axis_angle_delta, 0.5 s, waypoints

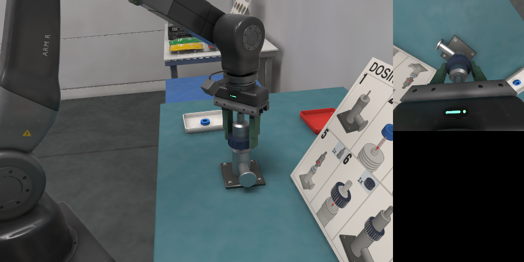R 506 -118 100, 0 0 -100, -11 99 0, 56. Camera 16 -578 461, 56 70 -45, 76 -65 -7

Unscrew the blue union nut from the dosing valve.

position: 0.0 0.0 0.0; rotation: 0.00 0.00 1.00 10.7; gripper: 4.6
